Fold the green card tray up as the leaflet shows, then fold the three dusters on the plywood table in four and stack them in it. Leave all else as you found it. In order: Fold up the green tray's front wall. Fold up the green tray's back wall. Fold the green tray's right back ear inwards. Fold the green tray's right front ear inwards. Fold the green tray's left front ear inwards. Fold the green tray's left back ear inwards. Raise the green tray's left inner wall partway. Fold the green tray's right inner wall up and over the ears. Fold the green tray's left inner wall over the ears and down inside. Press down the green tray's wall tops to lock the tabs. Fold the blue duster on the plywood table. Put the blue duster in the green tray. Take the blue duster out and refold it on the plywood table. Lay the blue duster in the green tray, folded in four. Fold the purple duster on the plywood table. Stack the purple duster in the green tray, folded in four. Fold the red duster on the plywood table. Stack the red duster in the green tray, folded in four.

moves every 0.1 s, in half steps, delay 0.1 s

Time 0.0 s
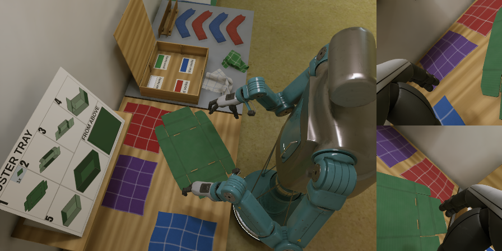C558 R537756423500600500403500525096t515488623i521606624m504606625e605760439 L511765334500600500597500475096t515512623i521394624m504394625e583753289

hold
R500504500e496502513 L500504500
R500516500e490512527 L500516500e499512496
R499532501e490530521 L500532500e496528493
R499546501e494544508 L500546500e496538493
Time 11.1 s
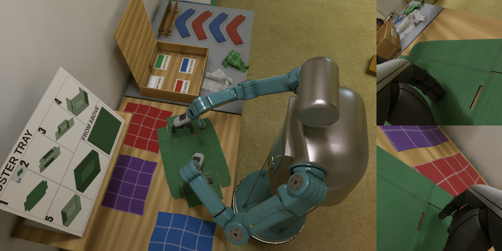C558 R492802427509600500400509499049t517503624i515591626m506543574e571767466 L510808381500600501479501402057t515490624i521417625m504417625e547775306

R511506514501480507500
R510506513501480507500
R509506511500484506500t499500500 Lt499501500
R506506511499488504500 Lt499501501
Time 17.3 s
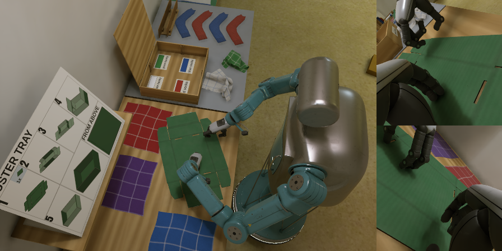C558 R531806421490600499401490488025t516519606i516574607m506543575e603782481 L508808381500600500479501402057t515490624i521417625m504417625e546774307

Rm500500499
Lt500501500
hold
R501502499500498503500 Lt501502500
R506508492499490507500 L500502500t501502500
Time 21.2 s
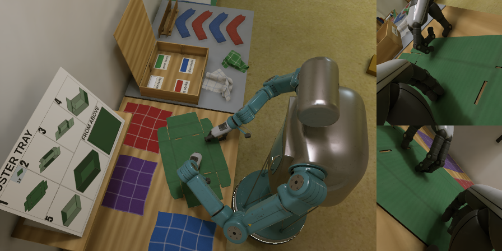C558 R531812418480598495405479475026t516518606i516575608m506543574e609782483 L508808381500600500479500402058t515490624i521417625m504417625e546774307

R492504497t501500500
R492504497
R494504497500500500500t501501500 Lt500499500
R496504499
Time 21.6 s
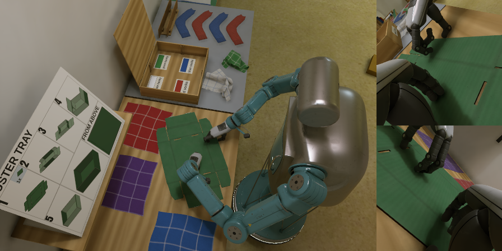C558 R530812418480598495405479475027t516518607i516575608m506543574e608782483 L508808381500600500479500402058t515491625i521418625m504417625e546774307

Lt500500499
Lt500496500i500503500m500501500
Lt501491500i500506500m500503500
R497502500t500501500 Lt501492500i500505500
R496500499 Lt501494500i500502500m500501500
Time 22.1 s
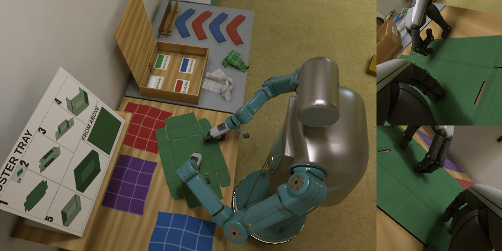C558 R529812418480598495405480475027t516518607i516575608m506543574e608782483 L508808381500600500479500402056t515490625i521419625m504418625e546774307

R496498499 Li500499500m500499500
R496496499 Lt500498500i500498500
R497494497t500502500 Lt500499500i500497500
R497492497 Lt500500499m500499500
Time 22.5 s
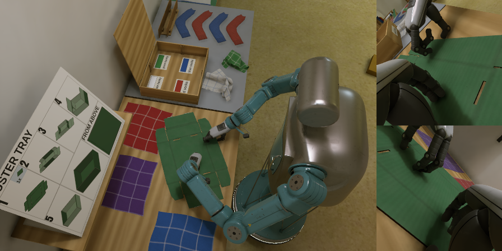C558 R529811418480598495405480475027t516518607i516575608m506543574e607782482 L508808381500600500479500402052t515487625i521421625m504419625e546774307

R497492500 Lt500501500
R497494500t500500499 Li500498500
Rt500499500
hold
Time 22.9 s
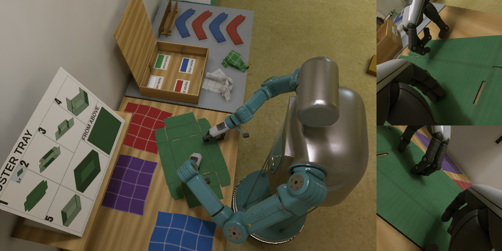C558 R528810418480598495405479475025t516520607i516575608m506543574e607782482 L508808381500600500479500402053t515487624i521420625m504418625e546774307

R500500500 Lt500501500m500499500
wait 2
R500484494501496496500
R501470487503494492500
R496472479503496489500
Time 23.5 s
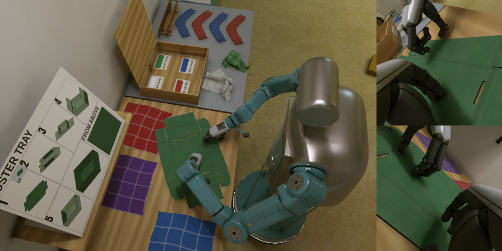C558 R529809417481598495405480474026t516519607i516575608m506543574e605782482 L508808381500600500479500402055t515488624i521418625m504417625e546774307

R491484475503498489500
R486492469503498489500
R482496468504500490500
R487498476503500494500
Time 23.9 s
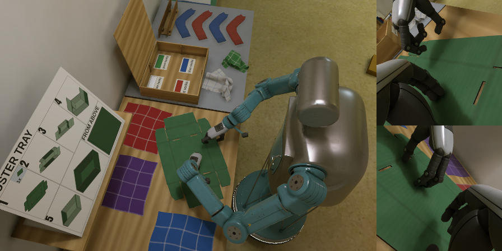C558 R527804412489599497405488472026t516519607i516575608m506543574e597781477 L508808381500600500479500402055t515488624i521418625m504417625e546774307

hold
hold
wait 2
Rt500499501i500501502m500500501
Rt501495508i500507510m500501512
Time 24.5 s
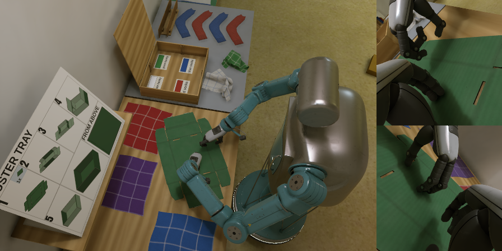C558 R526804409491600498405491472026t516519607i516575608m506543574e593781474 L508808381500600500479500402055t515488624i521418625m504417625e546774307

Rt502485515i501519516m499511532
Rt500476515i503524514m498539547
Rt497475508i504518506m498559537
Rt500483502i502508501m499552518
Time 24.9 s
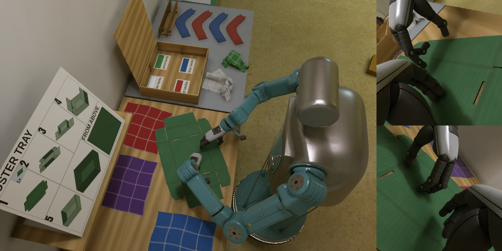C558 R526804409491600498405491472067t517500623i518599625m505565617e593781474 L508808381500600500479500402055t515488624i521418625m504417625e546774307

Rt499493499i503505499m500525502
Rt500498499m500510499
Rm500504500
Rt499499500
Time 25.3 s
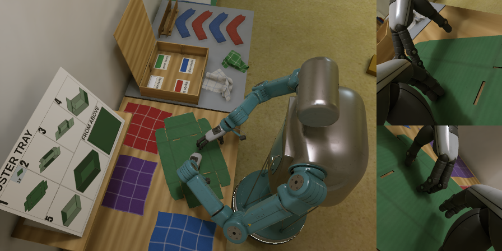C558 R526804409491600498405491472096t516489623i521605624m504604625e593781474 L508808381500600500479500402055t515488624i521418625m504417625e546774307

hold
hold
hold
R500506500e500496506 L501506499
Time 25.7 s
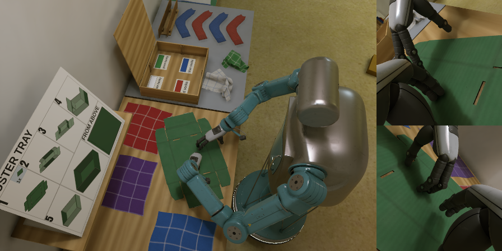C558 R526804409491600498405491472096t515487623i521606624m504607625e593781474 L508808381500600500479500402055t515488624i521418625m504417625e546774307

R499514501 L501508499
R500516503
R500516500
R500512500
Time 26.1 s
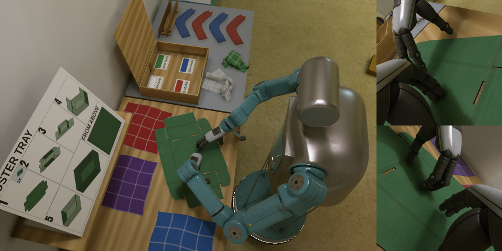C558 R526807410491600498405491472096t515488623i521606624m504607625e594781475 L508808381500600500479500402055t515488624i521418625m504417625e546774307

R500510500
hold
R499504499
R496502499
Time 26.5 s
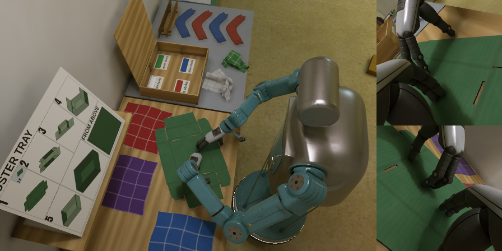C558 R526808410491600498405491472096t515488623i521606624m504607625e595782475 L508808381500600500479500402055t515488624i521418625m504417625e546774307

R493502499
R493502499 L500508500
R493502499
R492502497
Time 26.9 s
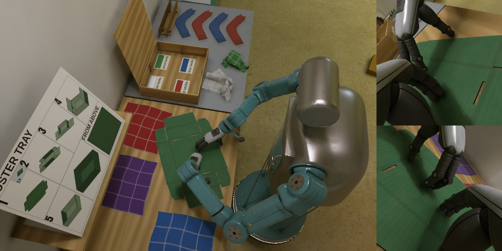C558 R525808409492600498404491472096t515486622i521606624m504607625e594781474 L508808381500600500479500402055t515488624i521418625m504417625e546774307

R492502497t501503501
R493502499
R496500499
Rt500504501
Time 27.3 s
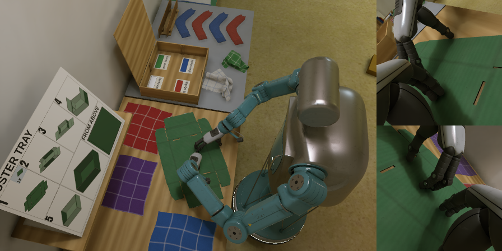C558 R524808409492600498404492472096t515486622i521606624m504607625e593781474 L508808381500600500479500402055t515488624i521418625m504417625e546774307

R497502500
hold
hold
Rt500505502
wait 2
R496502499t500506502
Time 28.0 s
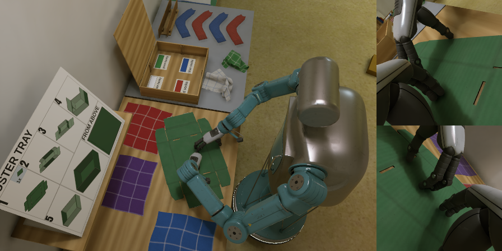C558 R523808409492600498404491472096t515486623i521606624m504607625e593781474 L508808381500600500479500402055t515488624i521418625m504417625e546774307

hold
R496502499
R496502499
R494500497t500507502
hold
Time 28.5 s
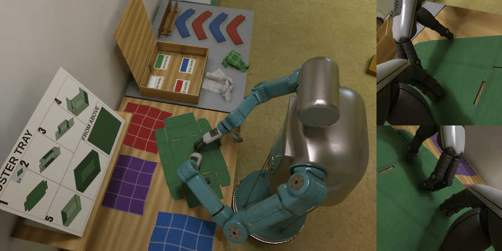C558 R523808409492600498404492472096t515486622i521606624m504607625e593781473 L508808381500600500479500402055t515488624i521419625m504417625e546774307

R494498500t501508502
R496496501
R496492499
R496492499t501506502
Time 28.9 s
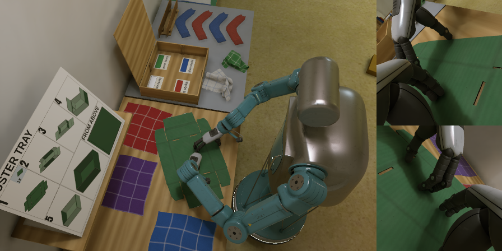C558 R523808409492600498405492472096t515488623i521606624m504607625e592781473 L508808381500600500479500402056t515489624i521419625m504417625e546774307

R496490499
R497488500t500497499
R497486500t500495498
R496486499t500494498
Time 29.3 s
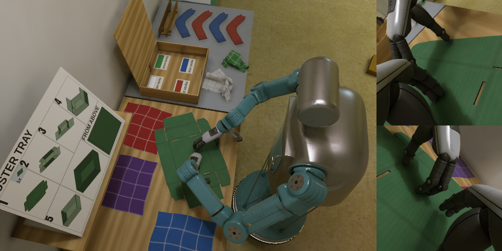C558 R522806408491600498405491472096t516493625i521606624m504607625e591781473 L508808381500600500479500402056t515489624i521419625m504417625e546774307

R494486497
R494488497
R494488500
R494490500
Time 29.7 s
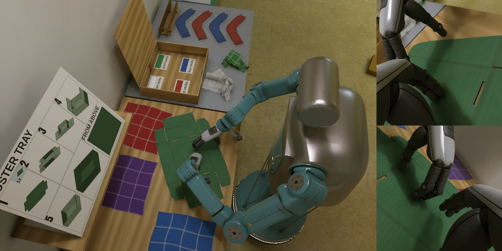C558 R521803408491600498405491472096t516488623i521606624m504607625e589780472 L508808381500600500479500402056t515489624i521419625m504417625e546774307

R496494499
hold
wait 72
Ri499500500m500497500
Ri498500500m500480497
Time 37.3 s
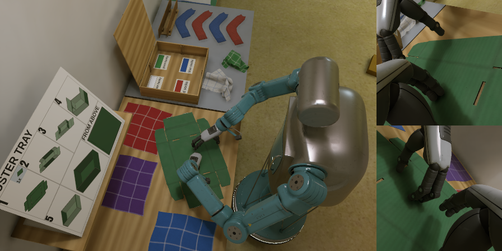C558 R520801408491600498405491472096t516488623i521606624m504607625e588779472 L508808381500600500479500402056t515489624i521419625m504417625e546774307

Ri496500500m500452483
Ri495500500m502444459
Rm502460455
Rm502484467
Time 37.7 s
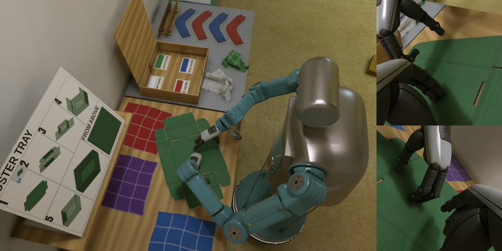C558 R520801408491600498405491472076t516488623i517606624m505551597e588779472 L508808381500600500479500402056t515489624i521419625m504417625e546774307

hold
hold
hold
Rm500500499
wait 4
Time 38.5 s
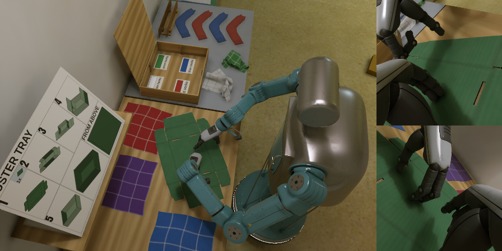C558 R520801408491600498405491472072t516488623i516605624m506544574e588779472 L508808381500600500479500402056t515489624i521419625m504417625e546774307

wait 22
R476498504500494497500
R452496509501490496500
R442494510503488494500
R445496507501486493500
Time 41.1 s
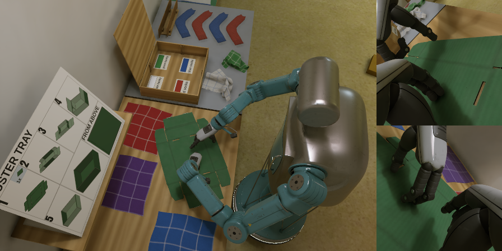C558 R514801409494600498406493467072t516488623i516605624m506544574e585777472 L508808381500600500479500402056t515489624i521419625m504417625e546774307

R445496504501486493500
R443498503501488496500
R445498502501488496500
R446500500503486494500
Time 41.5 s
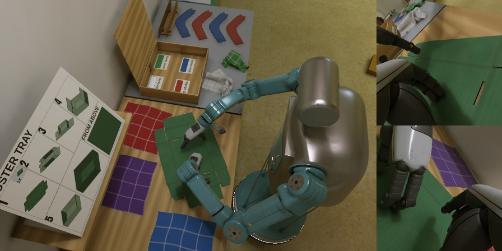C558 R504800410498600499409498459072t516488623i516605624m506544574e577772470 L508808381500600500479500402056t515489624i521419625m504417625e546774307

R448500499501486496500
R448502496503488497500
R445502490503490497500
R441504486503490497500
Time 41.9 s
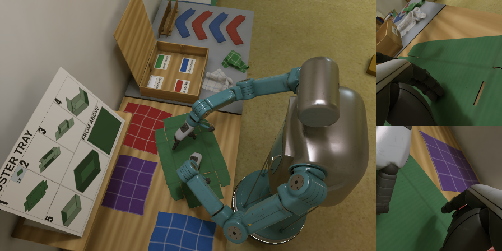C558 R492800410502600501414502449072t516488623i516605624m506544574e569765465 L508808381500600500479500402056t515489624i521419625m504417625e546774307

R438508480503490497500
R438510477503490497500
R445512476503490497500e459444436
R453512479503492497500e463440438
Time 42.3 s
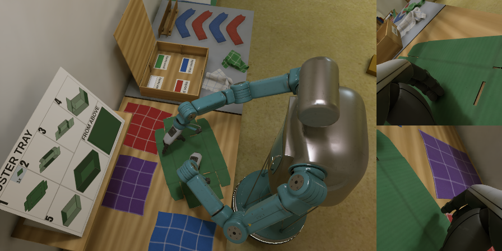C558 R479802406505600503418506443072t516487623i516605624m506544574e560757453 L508808381500600500479500402056t515489624i521419625m504417625e546774307

R466512486503494497500e474450443
R480512492501494499500e486466455
R489512497e493478470
R493512499e496486479
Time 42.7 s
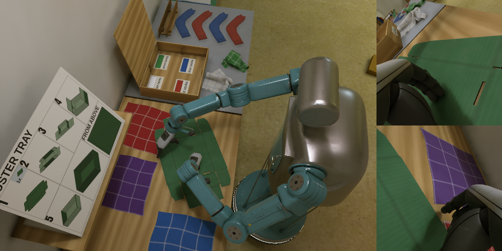C558 R473804403507600505421509439072t516487623i516605624m506544574e554746442 L508808381500600500479500402056t515489624i521419625m504417625e546774307

R494514497e497490483
R496514499e499494484
R497508500e500498492
Re500500497
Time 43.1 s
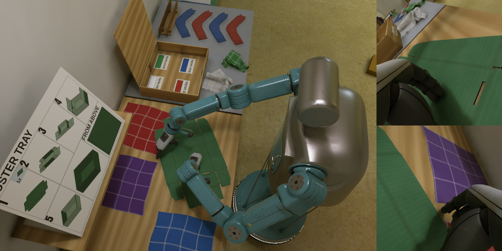C558 R472807403507600505421508439072t516487623i516605624m506544574e554744437 L508808381500600500479500402056t515489624i521419625m504417625e546774307

hold
hold
R500502500
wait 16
R499504499 L501506499
R500506497 L501504499
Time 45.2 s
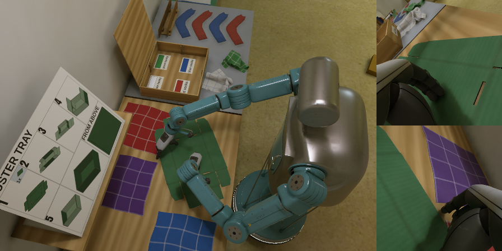C558 R472807403506600505421508439072t516487623i516605624m506544574e554744437 L508808381500600500479500402056t515489624i521419625m504417625e546774307

R501504499
R504504501
R506504503e499504521
R507502501e499504527
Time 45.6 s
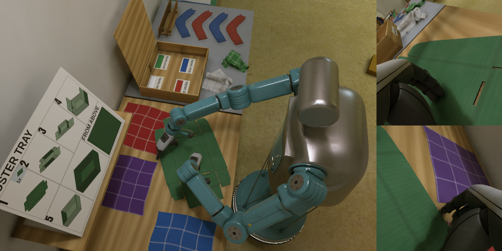C558 R472808402506600505421508439072t516487623i516605624m506544574e554745438 L508808381500600500479500402055t515488624i521418625m504417625e546774307

R507500504500502500500e500506531 L504504499
R511500506500504500500 L506504497
R513500507500506500500 L508504497
R516502507500506497500 L510504496
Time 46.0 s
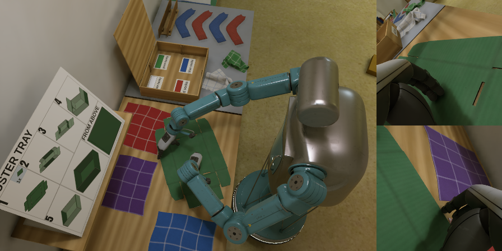C558 R474808403506600505420508440072t516487623i516605624m506544574e554746444 L508808381500600500479500402055t514488624i521418625m504417625e546774307

R518502507500506497500e504504535 L511504494
R518502507500506500500e506504540 L511504494
R520502508500506500500 L511504494
R521502510500508500500 L513504496
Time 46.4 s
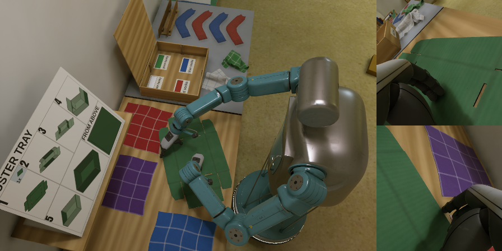C558 R478808405507600505418509444072t516487623i515606624m506544574e555747452 L510808380500600500479500402055t514488624i521418625m504417625e547775305

R523500511500508500500 L514504494
R523500511499508499500 L514504494
R524500510499508499500 L514504494
R524500510501508499500 L514504494
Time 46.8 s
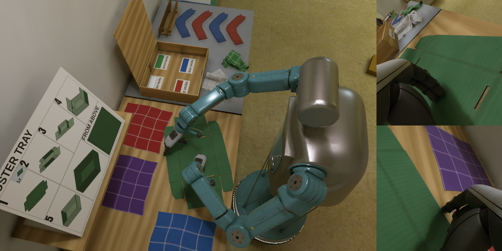C558 R482808407507600504414508449072t516488623i515606624m506544574e557749460 L513808379500600500479500402055t514488624i521418625m504417625e549775303

R527500510501510499500 L514504494
R527502510500510500500 L514504494
R527502510500508500500i499500500 L516504496
R527502510499508499500 L516504496
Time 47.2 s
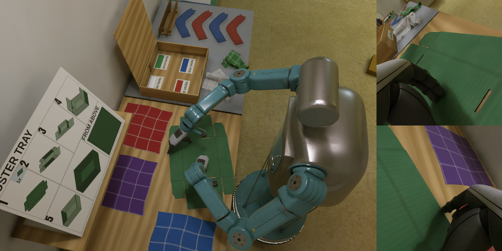C558 R488808409507600504411508455073t516488623i515606624m506544574e560751466 L516808378500600500479500402055t514488624i521418625m504417625e551776301

R527502510500508497500 L513504496
R525502511501508499500 L513504496
R525502508501508499500e510500521 L514504497
R525502508500508500500i501498501e509500520 L514504497
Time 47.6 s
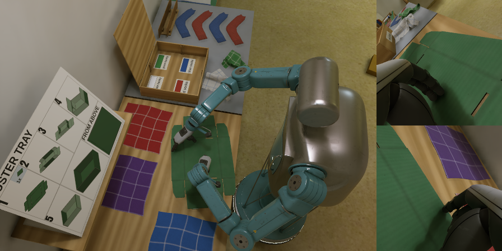C558 R494808411507600503409508460073t516488623i515607623m506544574e563752471 L518808377500600500479500402055t513488624i521418625m504417625e552776300

R523502508500508500500i501497501 L513502496
R523502508500508497500 L513502496
R521502507500506497500 L511504497
R520502506501506499500i500497501 L508504497
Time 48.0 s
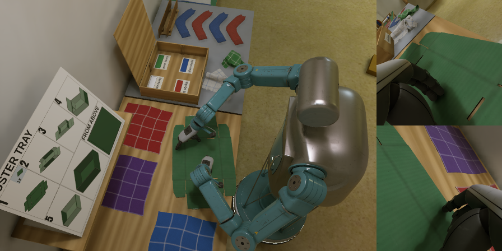C558 R499808412507600503406508466073t516488623i515607623m506544574e565753475 L521808376500600500479500402055t514488624i521418625m504417625e554777298

R517502506501506499500 L508502497
R514502506i500496501 L507502499
R508502503 L504504499
Ri500496502 Lt502502500i500499500
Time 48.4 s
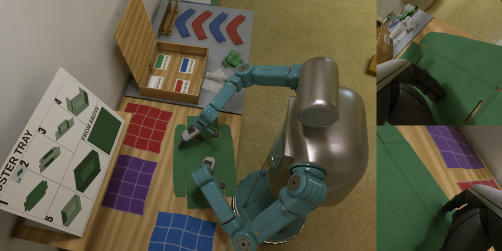C558 R502808413508600503405508469073t516488623i515607623m506544574e567754477 L523808376500600500479500402055t514488624i521418625m504417625e554777297

hold
hold
hold
Lt503503500
Lt503503501
